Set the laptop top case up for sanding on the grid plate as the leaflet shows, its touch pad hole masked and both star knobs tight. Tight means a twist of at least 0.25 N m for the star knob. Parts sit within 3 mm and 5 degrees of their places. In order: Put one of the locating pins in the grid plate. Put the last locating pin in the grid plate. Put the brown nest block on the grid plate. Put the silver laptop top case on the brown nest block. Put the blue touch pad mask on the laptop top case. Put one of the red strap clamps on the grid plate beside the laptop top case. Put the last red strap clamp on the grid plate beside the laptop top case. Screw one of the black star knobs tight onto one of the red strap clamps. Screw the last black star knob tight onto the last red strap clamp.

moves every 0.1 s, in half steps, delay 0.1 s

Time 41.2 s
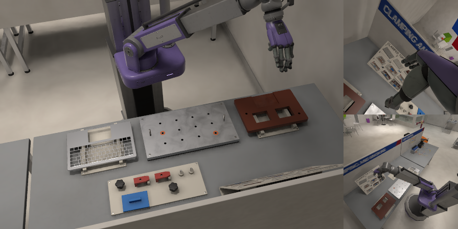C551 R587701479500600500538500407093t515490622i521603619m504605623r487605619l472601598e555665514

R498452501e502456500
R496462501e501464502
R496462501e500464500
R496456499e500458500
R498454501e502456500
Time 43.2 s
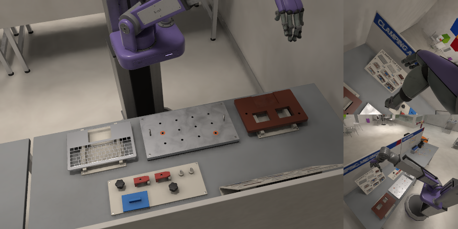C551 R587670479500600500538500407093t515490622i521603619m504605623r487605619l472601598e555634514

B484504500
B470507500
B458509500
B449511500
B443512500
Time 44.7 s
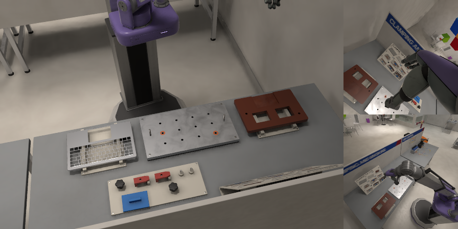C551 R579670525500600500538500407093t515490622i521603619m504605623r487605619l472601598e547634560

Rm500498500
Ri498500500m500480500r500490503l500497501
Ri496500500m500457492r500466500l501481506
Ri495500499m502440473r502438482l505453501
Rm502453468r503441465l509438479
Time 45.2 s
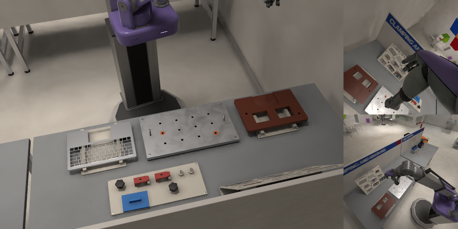C551 R579669525500600500538500407085t515490622i519603619m504576621r487585623l472591603e547634560

Rm502475476r504460459l509451471
Rm501492489r503484472l507475471
Rm501496492l503494487
R496498499t500501500i500499500r500498495l502498493
R488510491t500504500i499496501m500498496
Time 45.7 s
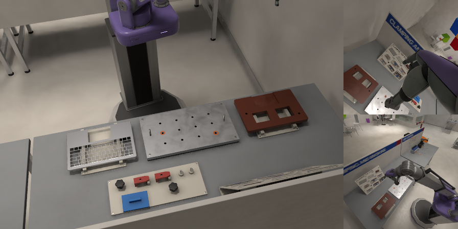C551 R579669525500600500538500407066t515490622i516603619m506538589r491531580l481533574e547634560

R478526480t500508500i499493502r500500499
R465546466500502500500t500510500i499491503
R454562453t500511499i500491502
R446572445500502500500t500510495i500490496
R443574442500504500500t500511488i500491492
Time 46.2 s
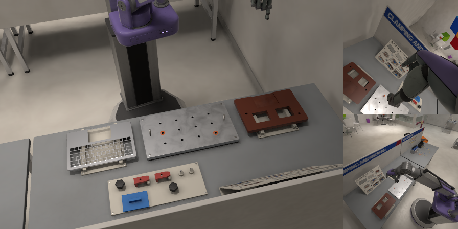C551 R571681516500600500537500407047t515502622i515592621m506536587r491531578l481532571e542643555

R443576442t500510486i500491487
R443576442t501510489i501491487
R442576444498502500500t501510493i502490491
R442576444498504500500t501510496i502490496
R444576443t501510497i501490499
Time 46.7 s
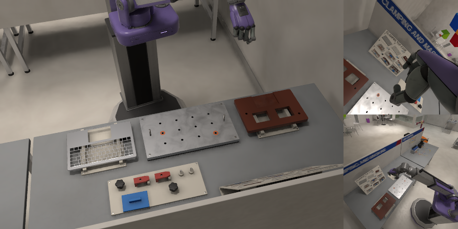C551 R556702501500600500535500406023t516519606i516577606m506536587r491531579l481532571e529661542

R444574443500504500500t501509498i500494499
R442576444t501503499i501495499
R442578444t500501500i500496500
R443576442498502500500
R444574443498504500500t500502500i500498500
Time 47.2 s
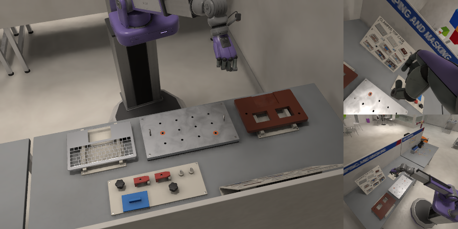C551 R542723485500600501533501406010t517527604i518568605m506536587r491531579l481532571e516680530

R442576444t500501499i500497499r500500499l501500499
R442576444500504500500t500499500i500499500l501500500
R443576442t501500500
R444574443498504500500t500501500i500501500
R444576444
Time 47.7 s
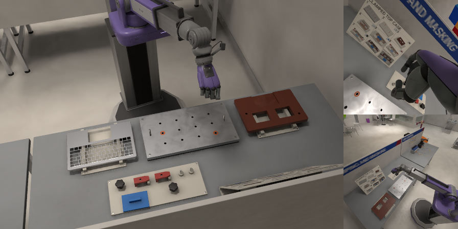C551 R528744469500600501530501405009t518528604i518566605m506536587r491531578l482532571e505698517

R444576444
R444576444500502502500
R444576443500504500500
R443576442498504500500
R443576442
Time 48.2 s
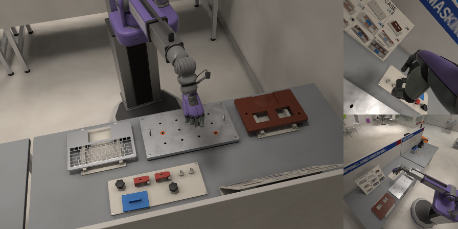C551 R513765454500600501528501404008t517529604i518567605m506536587r491531578l482532571e493715504

R444576444498502500500
R446576445500504500500
R444576444
R444574444498504500500
R447576447
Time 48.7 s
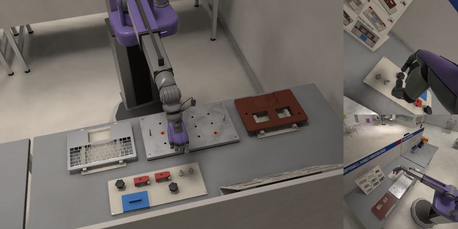C551 R499787438500600501526501403008t517529604i518567605m506536587r491531578l482532571e482733489

R454580453
R469578467500502502500
R481570485
R493554496
R498538501498500500500
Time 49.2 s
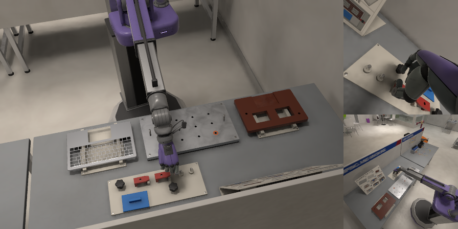C551 R490807429500600501524501403008t517529604i518567605m506536587r491531578l482532571e474752479

R500522502
hold
hold
hold
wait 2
R497496503
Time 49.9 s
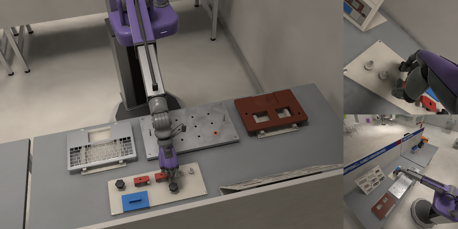C551 R490812429500600500524500403008t517529604i518567605m506536587r491531578l482532571e474757479

R497494503
hold
hold
R515506506
R528514511
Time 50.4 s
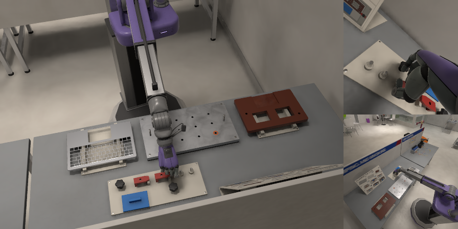C551 R490811429500600500524500403008t517529604i518567605m506536587r491531578l482532571e474756480

R532520512
R527524509
R517528506
R505528503
R500516502
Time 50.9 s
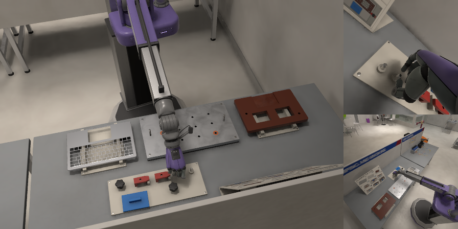C551 R497818431500600500524500403008t517529604i518567605m506536587r491531578l482532571e480762481

hold
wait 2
Rt500503500i500497499
Rt500505500i500495499
hold
Ri500496499
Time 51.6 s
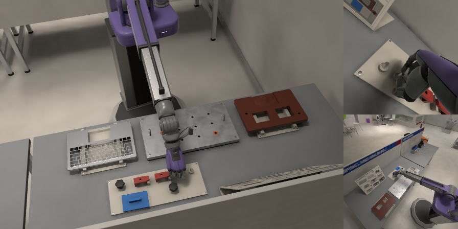C551 R497820431500600500524500403003t517532604i518563604m506536587r491531578l482532571e480764481

Ri500496499
Rt500501500i500496499
Rt500502500
Rt500503500i500498500
Rt500504500
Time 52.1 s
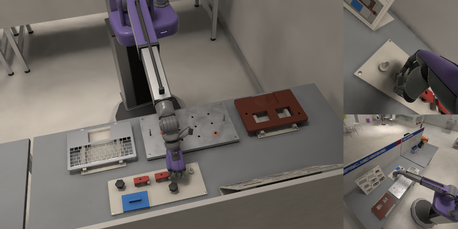C551 R497820431500600500524500403000t517535604i519559603m506536587r491531578l482532571e480764481

Rt501502498i501497498m500500499l501500499
Rt501509495i502490494m500499496r500499496l501500497
Rt502514491i503485490m500498496l502499496
R500488502t502512493i503488492m500498496r500499496l502499496
R500468502t501513493i502489493m500498496r500499496l502500496
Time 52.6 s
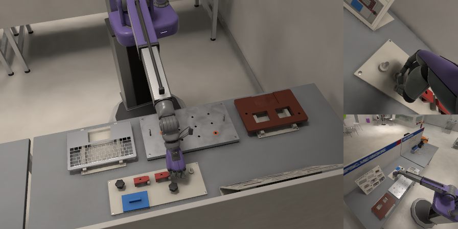C551 R497819431500600500524500403000t518537603i520556602m506535583r492531575l482531568e480764481

R492450515t501511494i502491495m500498496r500499496l502499496
R482442537t501509495i502493496m500499496r500499496l501499496
R472454563t501507496i500494497m501499496r500499496l501499496
R464476584t501506496i501495497m501499496r500499496l501500497
R461494595t501504497m500499496r500499496l501500497
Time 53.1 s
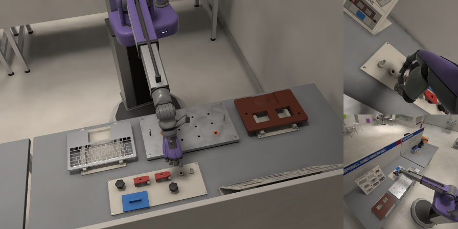C551 R493808441500600500524500403000t517537604i520557603m507533578r492529570l483530561e477755489

R458500599t501504498i501496498m500499496r500499496
R458498599t500503498r500500496l500501499
R458498599i500496498m500500497
R459500597m500501499
R460500593t500503498m500501500r500501498l501501501
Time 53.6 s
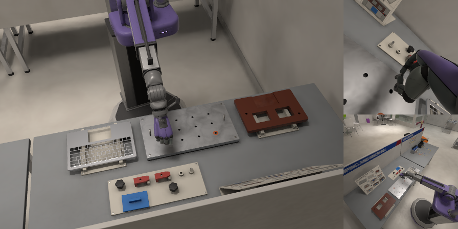C551 R483808467500600499524499403000t518537604i519557604m507532573r492529566l483531558e467753514

R465504582m500501501r500501499l501500502
R471512565
R481522543
R488526522
R496522507
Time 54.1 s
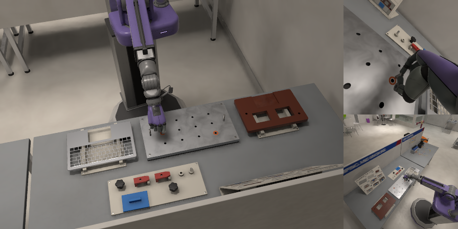C551 R475812484500600500524499403000t518537604i519557604m507533573r492529567l483531559e460755533

hold
hold
R498498500
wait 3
R500500500
hold
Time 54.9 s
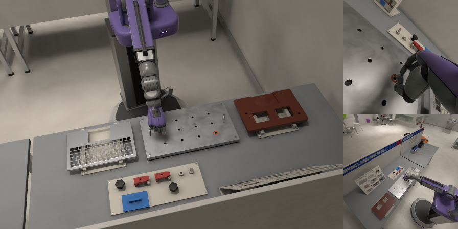C551 R475814484500600500524500403000t518537604i519557604m507533573r492529567l483531559e460757534

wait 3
R498500501
R498502501
hold
R500502502
R500502502
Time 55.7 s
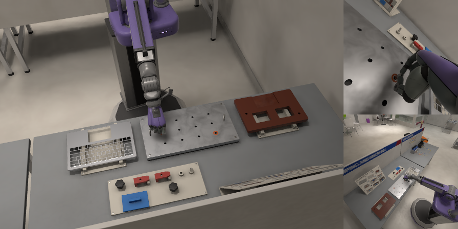C551 R475814484500600500524500403000t518537604i519557604m507533573r492529567l483531559e460758534

R500502500
R498502500
R498502501
R500502502
R500504500
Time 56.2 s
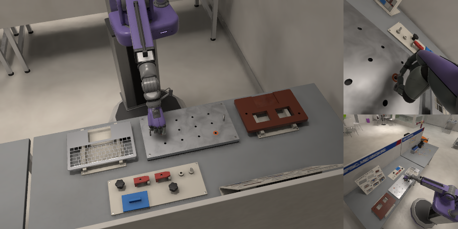C551 R475815484500600500524500403000t518537604i519557604m507533573r492529567l483531559e460758534

R498504500
R498506501
R500508502
R500508500
R498508500
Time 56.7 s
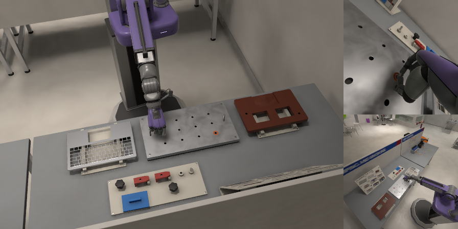C551 R475817484500600500524500403000t518537604i519557604m507533573r492529567l483531559e460760534

R498506501
hold
R500500500
hold
hold
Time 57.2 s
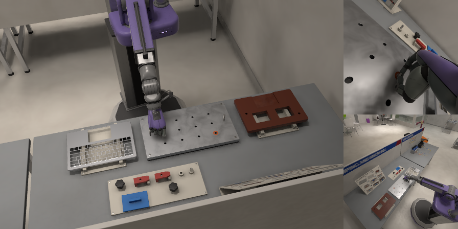C551 R475819484500600500524500403000t518537604i519557604m507533573r492529567l483531559e460761533

Rt500502499i500498499r500500499l500500501
Rt500500501i500500499r500499500l499500500
Rt500499500i500501500r499500500l501500500
Rr500501500l501500500
Rt500499499i500501500r500501500l501500500
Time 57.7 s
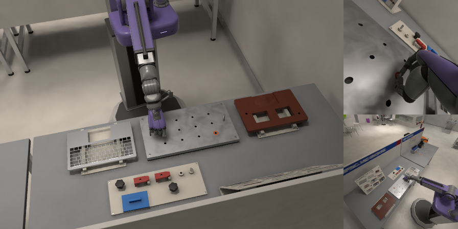C551 R475819484500600500524500403000t518536605i519558604m507533573r492529567l483531559e460761533

Rt500498500
Rt500494500i499505501m500500501l500500501
Rt500492500i499508501m500501503r499500505l500500506
Rt500495500i499506501m500500507r499500506l500500505
Rm500500507r499500506l500500506
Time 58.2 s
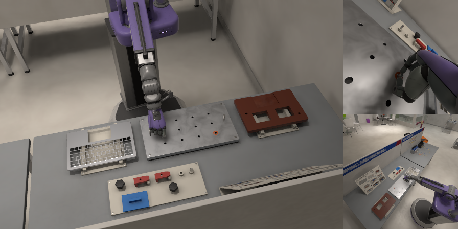C551 R475819484500600500524500403003t518531604i518563605m507533574r492530568l483530560e460761533

Rm500501505r500500505l500502507
Rm500501503r500501503
Rm499501503r500501503l500502504
Rm499501503l500501502
R500496502m500501503l500501502
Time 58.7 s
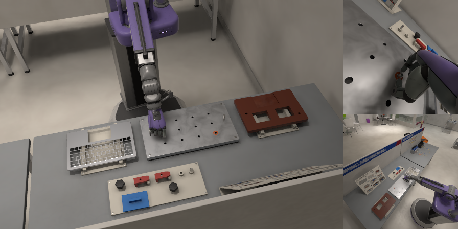C551 R475819484500600500524500403007t518529604i518566605m507534582r492531577l482532569e460761533

Rm500501503
R498486500m500501503
R498468500m500501502l500500501
R506456485m500501501
R520456462
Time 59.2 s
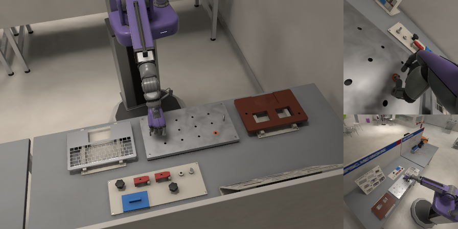C551 R475814484500600500524500403007t518529604i518566605m506535586r492531578l482532570e460758534

R533466436
R539484419
R543496412
R545498410
R545498410
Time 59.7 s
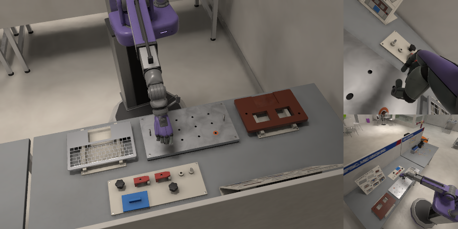C551 R485809464500600501524501403008t518529604i518566605m506536586r492531578l482532570e467753517

R545500410
R545500414
R541498420
R535498426
R530502439
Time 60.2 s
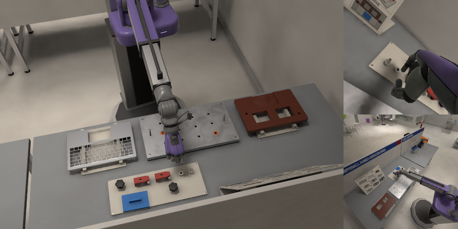C551 R497809441500600501524501403008t518529604i518566605m506536586r492531578l482532570e479754493

R522506456
R513512472
R505510487
R501504496
hold
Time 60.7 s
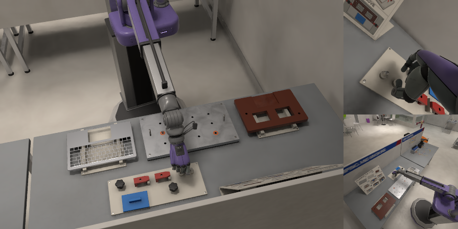C551 R501812432500600500524500403008t518529604i518566605m506536586r492531578l482532570e484757482

hold
R513504505
R527512509
R531520510
R525524508500498500500
R515526506
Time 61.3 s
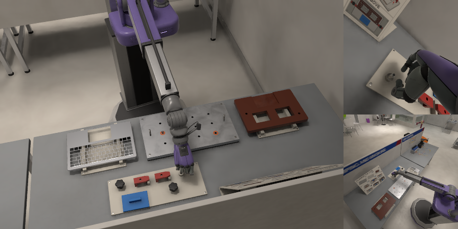C551 R506814433500600500524500403008t518529604i518566605m506536586r492531578l482532570e488759483

R503526503500500500500
R500516502
hold
hold
hold
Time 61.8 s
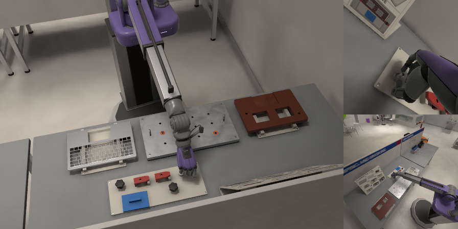C551 R508820434500600500524500403008t518529604i518566605m506536586r492531578l482532570e490764483

R496496501
hold
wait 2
Rt500504500i501497500
Rt500505500i501495499
hold
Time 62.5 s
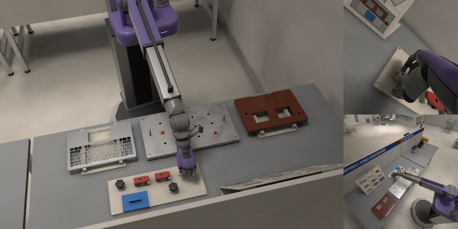C551 R508820434500600500524500403005t518530604i518565605m506536586r492531578l482532570e489764483

Rt500503500i500495499
Ri500495499
Rt500502499
Rt500502500
Rt500503500
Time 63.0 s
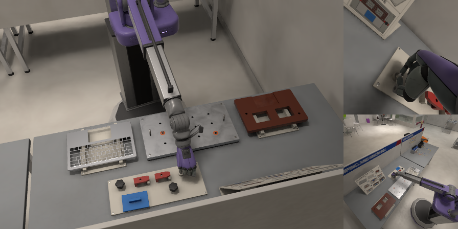C551 R508820434500600500524500403000t518535604i519558604m506536586r492531578l482532570e489764483

Rt500502498i501497498
Rt501507495i502492495m500499497r500499496l501499497
Rt501509494i502489493m500498496l502499496
Rt501508496i501492495m500498496r500499496
R498486501i500492496m500498496r500499496l502500496
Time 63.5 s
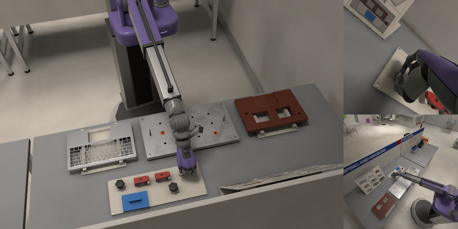C551 R508820434500600500524500403000t518537603i522556603m507535584r492530575l483531567e489764483

R500466502t501506497i498493497m500498496r500499496l501499496
R507450514t501505497i501494497m500499496r500499496
R520442536t501504497i501495497m500499496r500499496l501499496
R532456560t501503498i501496498m500499496r500499496
R544478579t500501498i501497498m500499496r500499496
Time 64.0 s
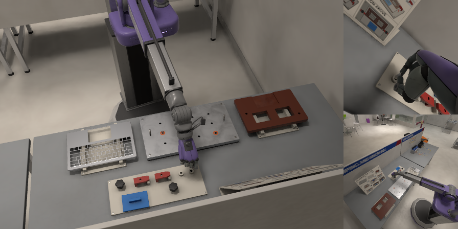C551 R511810439500600500524500403000t518537604i519556604m507533578r492529570l483530561e491756487

R551494591t500501499m500500497r500500497l500501500
R551498591i500497498m500501500r500501499l500501502
R551498591
R551498591m500501502
R551498591
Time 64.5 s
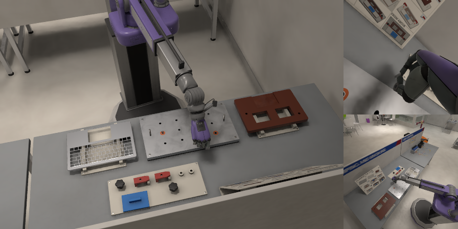C551 R524808462500600500524500403000t518537604i519557604m507533576r492529569l483531561e501754508

R548498587i501496498
R540504576
R532512560
R523520541m500500499
R509524521
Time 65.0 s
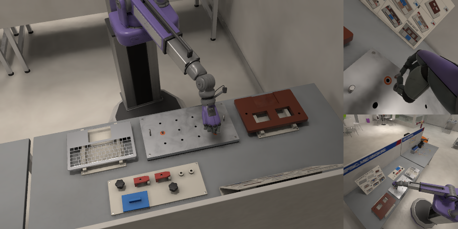C551 R536810482500600500524500403000t518537604i519557604m507533576r492529569l483531561e511755528

R502520507
hold
hold
R496498501
hold
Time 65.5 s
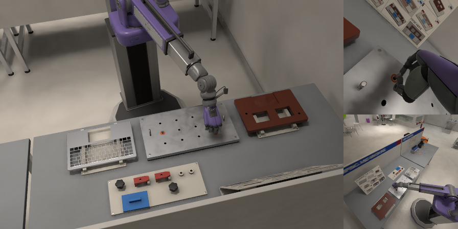C551 R537814484500600500524500403000t518537604i519557604m507533576r492529569l483531561e512758530

R498498501
hold
R498500500
R498502500
R498502501
R498502501
hold
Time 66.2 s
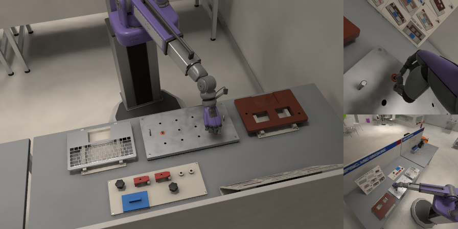C551 R537814484500600500524500403000t518537604i519557604m507533576r492529569l483531561e512758530

R498500500
R498502500
hold
R498500501
R498500501
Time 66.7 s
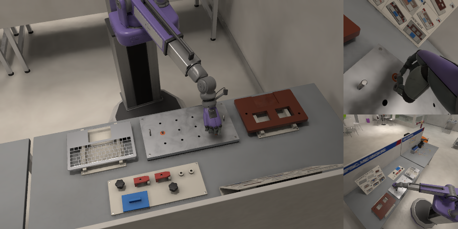C551 R537815484500600500524500403000t518537604i519557604m507533576r492529569l483531561e512759529

R498502501
R498504500
R498506500
R498508501
R498508501
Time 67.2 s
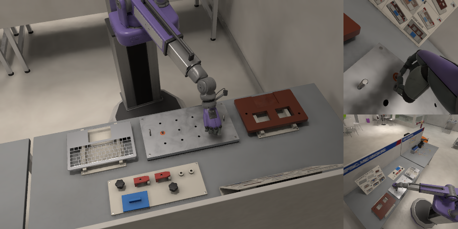C551 R537817483500600500524500403000t518537604i519557604m507533576r492529569l483531561e512760529

R498508501
hold
hold
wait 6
Ri500497499
Rt500501500i500499500r500500499l500500501
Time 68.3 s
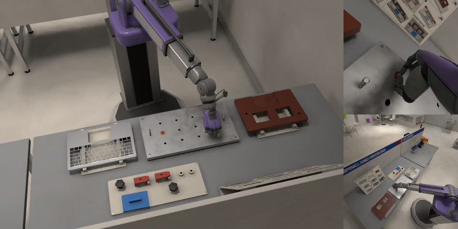C551 R537819484500600500524500403000t518537604i519557604m507533576r492529569l483531561e512762529

Rt500499500i500501500r500500501l499500500
Rr499500500l501500500
Rt500498500i500501500r500500499l501500500
Ri500501500r500500499l501500500
Rt500496501i499504501
Rt500493500i499509501m500501503r500501503l500500502
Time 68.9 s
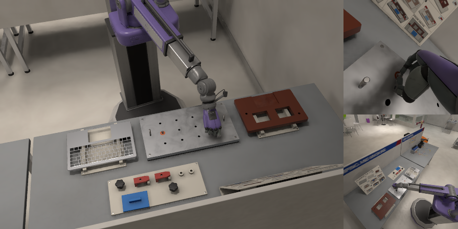C551 R537819484500600500524500403000t518535604i519559604m507533576r492529569l483531561e512762529

Rt500495499i499507500m500500506r499502504
Rt499497499i499504500m500501506r499502505l500500505
Rm500502507r499501503l500500505
Rr500501503l500501504
Rr500500502l500501503
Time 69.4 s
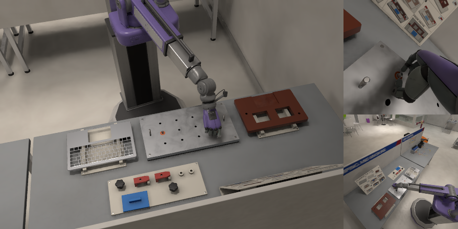C551 R537819484500600500524500403007t518529604i518567605m507535583r491531575l483531566e512762529

R498496501m499501503r500500502
Rl500501502
R498494500r500500501l500501502
R498490500l500501502
R498476501l500501502
